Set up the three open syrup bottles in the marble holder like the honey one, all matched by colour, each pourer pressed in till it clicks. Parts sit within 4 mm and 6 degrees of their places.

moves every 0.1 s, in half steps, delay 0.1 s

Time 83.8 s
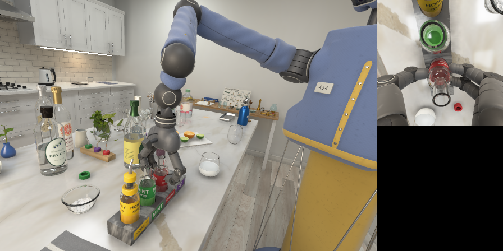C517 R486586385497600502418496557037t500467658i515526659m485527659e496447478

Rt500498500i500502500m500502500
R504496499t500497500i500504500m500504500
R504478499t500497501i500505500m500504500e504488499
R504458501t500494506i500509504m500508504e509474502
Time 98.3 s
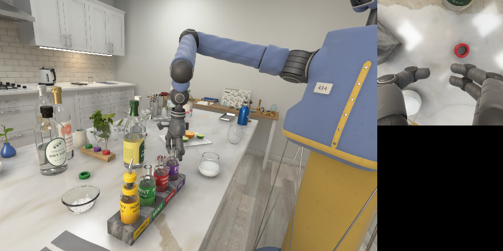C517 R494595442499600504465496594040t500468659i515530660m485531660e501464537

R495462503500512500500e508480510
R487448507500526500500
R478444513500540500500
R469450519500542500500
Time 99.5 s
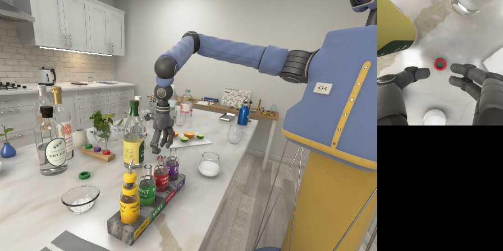C517 R479593451502600504533496594040t500468659i515530660m485531660e504466544

hold
hold
R502498500
hold
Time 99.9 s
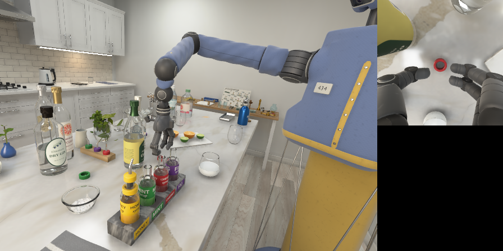C517 R479594451502600504534496594040t500468659i515530660m485531660e503467544

hold
R502510500
R500526500
R500534500
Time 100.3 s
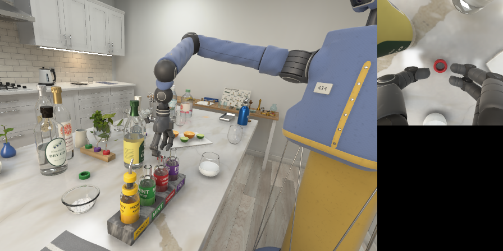C517 R479597451502600504533496594040t500468659i515530660m485531660e503467544

R500534500
R502526500
R504518499
R504512499
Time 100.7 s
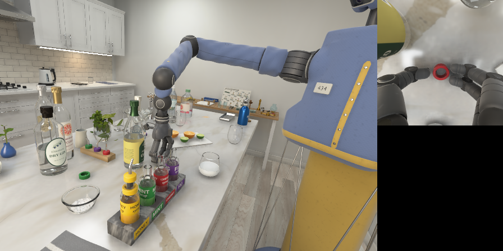C517 R478604451502600504533496594040t500468659i515530660m485531660e502471542

R502508500e498504498
Re500498498
hold
hold
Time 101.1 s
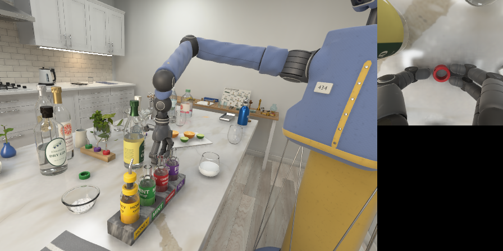C517 R478605450501600503533497594039t500468658i515530660m485531660e502472542

hold
R504502501t500503501i500496500m500496500
R504504501t500504501
R504502501t500504501i500495500m500496500
R505500503i500496500m500496500
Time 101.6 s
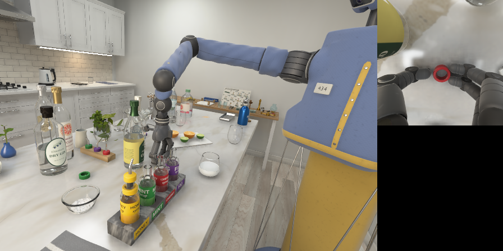C517 R478605450501600503533497594035t500470658i515527660m485528660e502472542

Rt500503501i500496501m500496501
R502500502i500496501m500496501
Rt500498500i500495500m500500501
Rt500500499i500499499m500499499
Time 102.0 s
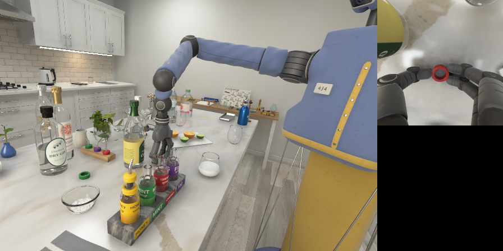C517 R478605450501600503533497594029t500472658i515524661m485524660e502472542

R504498501t500503499i500498498m500497498
R504494499t500506499i500497498m500496498
R503478497
R509456494t500506498i500495498m500495498
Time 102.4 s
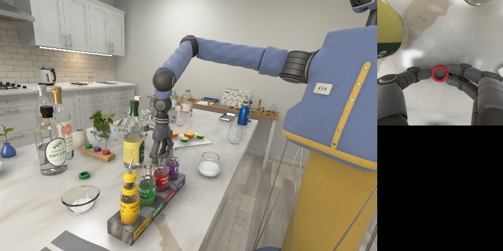C517 R478604451502600504533496594028t500473658i515522660m485524660e502471542

R521436483t500506498m500494498
R535424472
R546418459e499462484
R551420452500496500500e497460478
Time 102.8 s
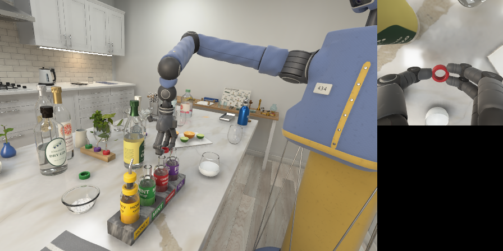C517 R485588445501600503533497594027t500473658i515522660m485523660e503464541

R549424444502480498500e494456462
R543428435502462498500e491454449
R533434423500450498500e495428429
R523440417500446500500e495426421
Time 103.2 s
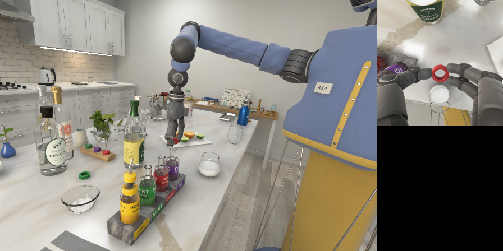C517 R493575434501600504514496599027t500473658i515522660m485523660e502456534

R513444409500444500500e493448420
R506450407500448498500e493462420
R500456406500458498500e494470417
R496460405498472500500e494478417
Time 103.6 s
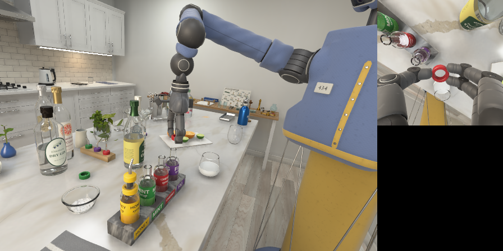C517 R495563414500600504474496596027t500473658i515522660m485523660e501441515

R495466403498488500500e494486415
R496472405e496488415
R497486419
R497498437
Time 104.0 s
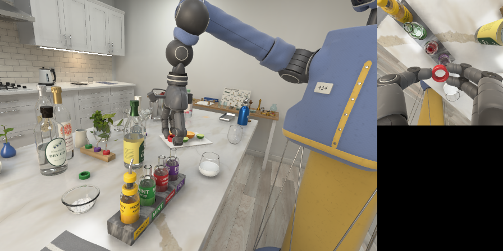C517 R493557391500600504465497594027t500473658i515522660m485523660e500436491

R499512465
R501520487
R504516499
R502506500
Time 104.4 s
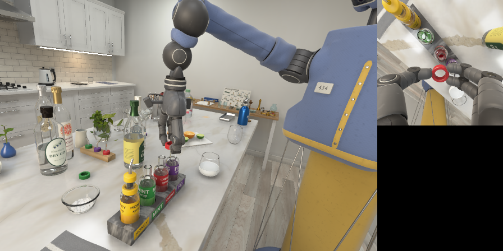C517 R493561386500600503466497594027t500473658i515522660m485523660e499438487

hold
hold
hold
hold
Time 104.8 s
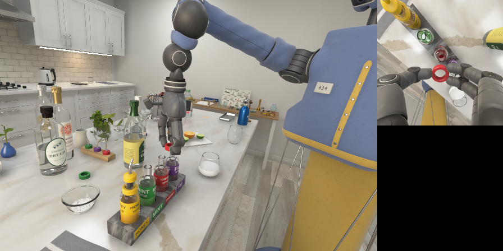C517 R493561386499600503466497594027t500473658i515522660m485523660e499439486

hold
hold
R504498501
hold
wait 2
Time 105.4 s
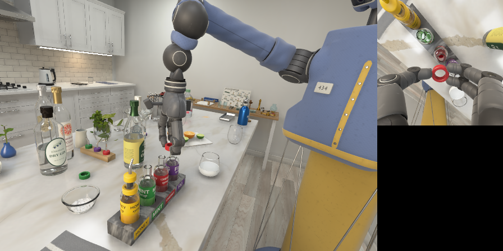C517 R493561386499600503466497594027t500473658i515522660m485523660e499439487

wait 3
R489504496
R476510493
R474514491
R480514492
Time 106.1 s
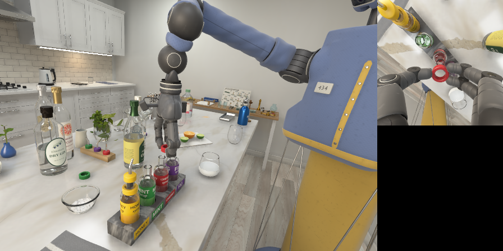C517 R488564385500600503466497594027t500473658i515522660m485523660e498441485

R491514496
R498514498
R502518498
R502524498
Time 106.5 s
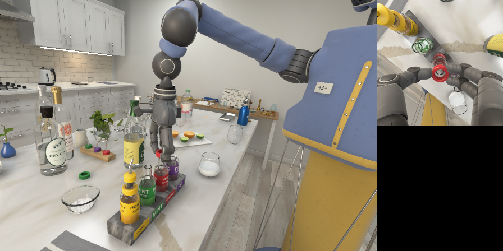C517 R487568385500600503466497594027t500473658i515522660m485523660e497443484

R502532500
R504536499e494520491
R504530499
R504518499
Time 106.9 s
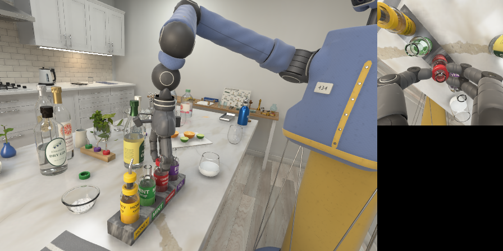C517 R486575385500600503466497594027t500473658i515522660m485523660e496446483

R504508499
hold
hold
Rt500503499i500498499m500497499
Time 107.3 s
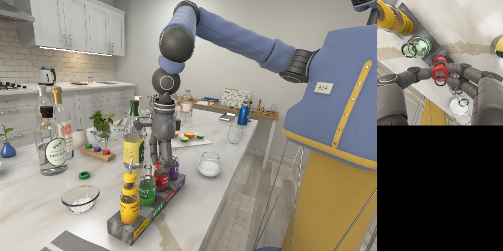C517 R487577385499600503466497594027t500473658i515522660m485523660e496448482

R502502500t500500501i500499500m500499500
R502500500t500498500i500502500m500501500
R504494499t500497500i500503500m500503500
R504476499t500496499i500505500m500504500
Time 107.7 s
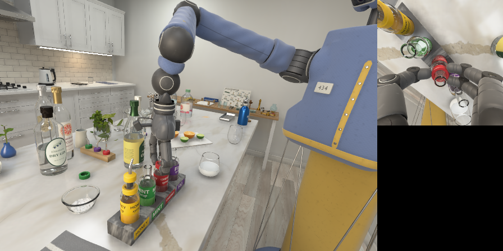C517 R486577385499600503466497594031t500471658i515524660m485525660e496448482

R504458499t500496500i500507500m500506500
R503440503t500498500
R503432514
R503442540
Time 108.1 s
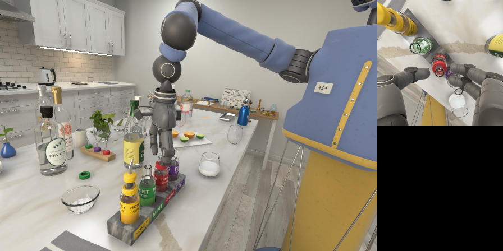C517 R486567386499600503466497594040t500467658i515530660m485530660e497444484

R502458565
R502476587t500500501e509488580
R503490600e511494590
R504500604
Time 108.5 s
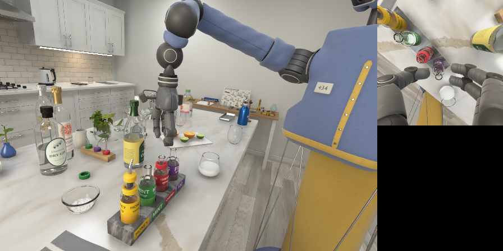C517 R486560405499600502466497594041t500467659i515531660m485531660e500438505

R503506602502498500500
R503512602
R503516602e518520592
R503516602e522520593
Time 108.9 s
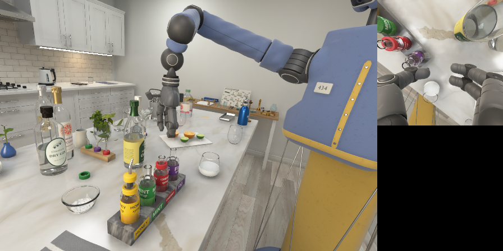C517 R486562425499600503465497594041t500467659i515531660m485531660e503440521

R503518602e524526593
R501520602e526530593
R499520600e530532590
R497520599e533534589
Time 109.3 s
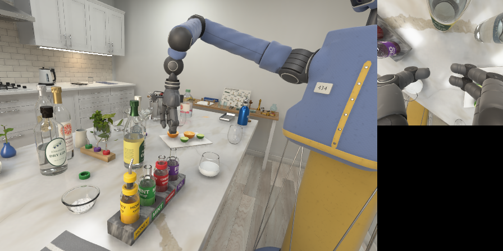C517 R486567448499600503465497594041t500467659i515531660m485531660e508445543

R493522602e537536588
R491520600e541536585
R487520599e542538581
R482522598
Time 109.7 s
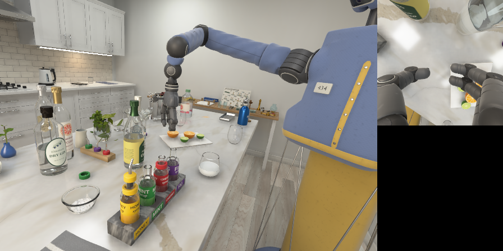C517 R483573473499600503465497594041t500467659i515531660m485531660e519455567

R475522595
R467520595
R461520592e535532550
R453520586e526526533
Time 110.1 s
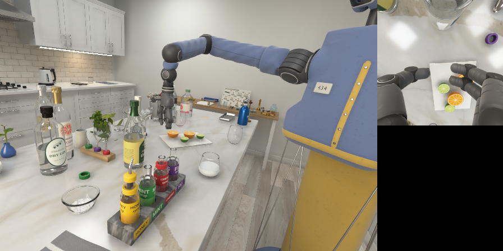C517 R475578494500600502465498594041t500467659i515531660m485531660e529463582

R443518578e517520523
R432520572
R422518564
R421522560
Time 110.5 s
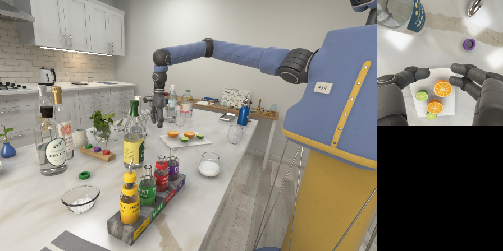C517 R460583511500600502465498594041t500467659i515531660m485531660e531467585

R422522556e481500479
R429528550
R439530542503500503500
R465532526e480520482
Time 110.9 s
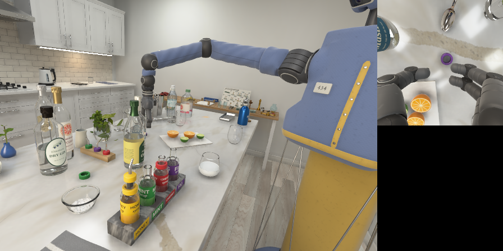C517 R444590522500600503465497594041t500467659i515531660m485531660e527467581

R484528512e488526492
R496514501e493524497
Re498514500
hold
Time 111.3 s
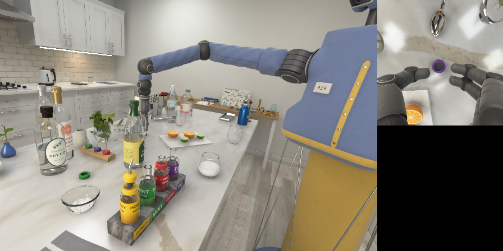C517 R441595524499600504465497594041t500467659i515531660m485531660e526471581

hold
hold
hold
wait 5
R505510497
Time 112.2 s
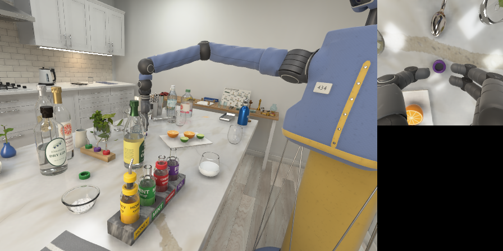C517 R441594524499600504465496594041t500467659i515531660m485531660e526471581

R507526496
R505534497
R506532499e493526495
R504526499e493526495
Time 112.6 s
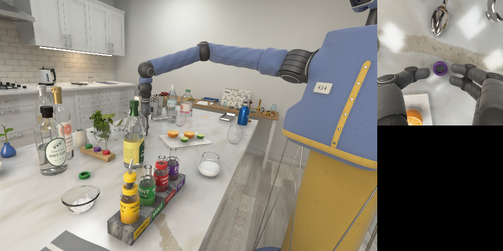C517 R442600524499600504465496594041t500467659i515531660m485531660e525473580

R504518499e495516497
R503510497
R504506499
hold
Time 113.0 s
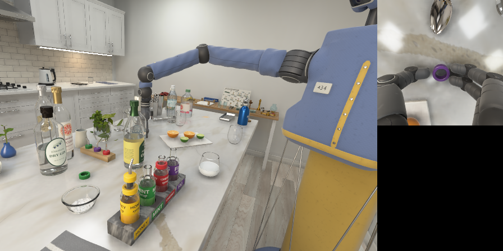C517 R442605523499600503465496594040t500468658i515531660m485531660e524477580

Rt500500501
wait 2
R502502502t500505501i500495500m500495500
R502504502
R502502502m500495500
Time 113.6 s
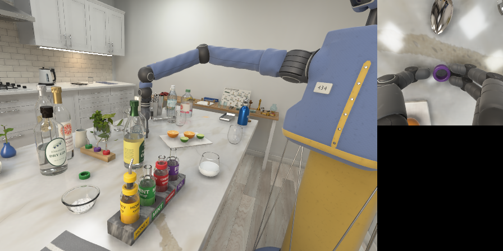C517 R442605523499600503465497593036t500470658i515529660m485529660e524477580

R502498502i500495500m500495500
Rt500502501i500495500m500495500
Rt500497500i500495500m500499500
Rt500499500i500500499
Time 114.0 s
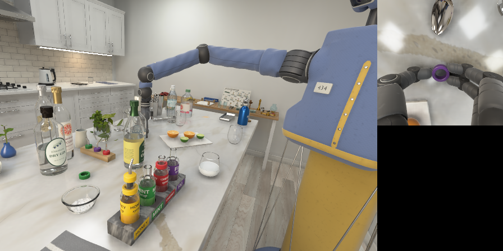C517 R442605523499600503465497594029t500472659i515524660m485524661e525477580

R504498501t500502499i500499499m500498499
Rt500505499i500498499m500496498
R504492501t500506499i500497499m500495498
R506474499t500506498i500495498m500494498
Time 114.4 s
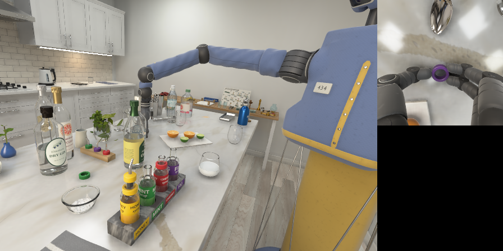C517 R442605523499600503465497594028t500472658i515523660m485523660e525477580

R509454494
R524434480
R544426466
R561428450
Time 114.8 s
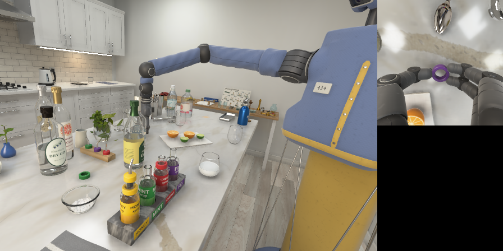C517 R446595521499600503465496594027t500473658i515523660m485523660e528474584

R571440442e510482508
R580452436
R582460433
R584466433
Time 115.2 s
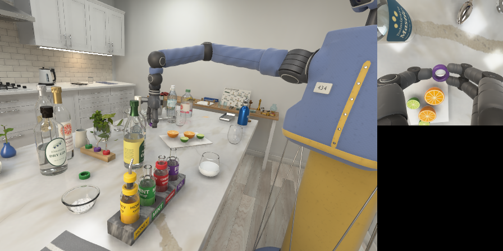C517 R461583508498600504465496594027t500473658i515523660m485523660e531472586

R585470431
R584470427e489484486
R580470424e483476479
R572470417e475476471
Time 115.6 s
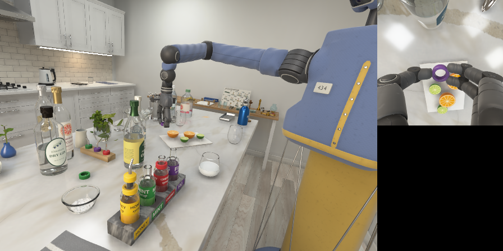C517 R477577495498600504465496594027t500473658i515523660m485523660e529469584

R569472412e466474456
R560470407e462458445
R553470403e461440435
R544470401e459444425
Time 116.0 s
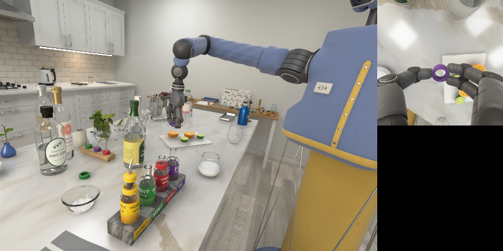C517 R491571477498600504465495594027t500473658i515523660m485523660e522462574

R537470398e458456421
R528470394498500498500e460464417
R522470393e461468412
R514470393e464470408
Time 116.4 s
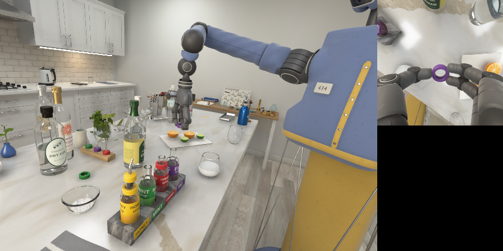C517 R499565455498600504465496594027t500473658i515523660m485523660e513450554

R507474392e472452400
R504474393e482440396
R504472393e483458401
R504478393e481478404
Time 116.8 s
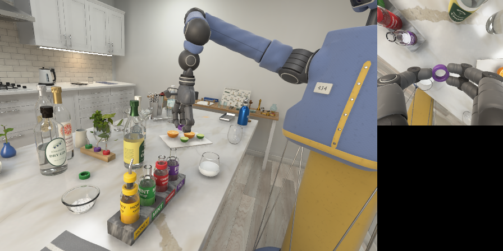C517 R500559428499600504465496594027t500473658i515523660m485523660e505436524

R500484396e482490408
R501494408e485498419
R503504428e487506437
R503512456e490510463
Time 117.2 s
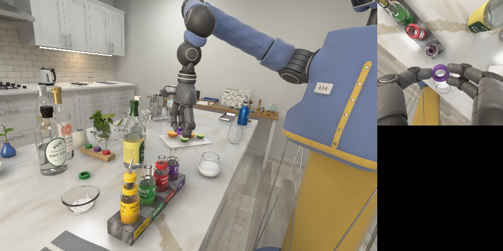C517 R500557409499600504465496594027t500473658i515523660m485523660e503434508

R504518483
R505514497498500500500
R504506499
hold
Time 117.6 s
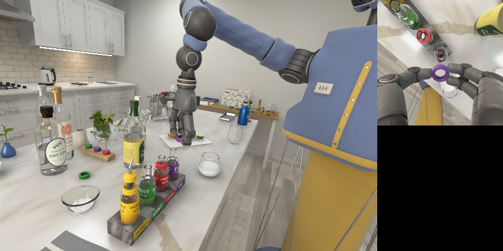C517 R500560403499600504465496594027t500473658i515523660m485523660e501435502

hold
hold
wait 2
R502498500
hold
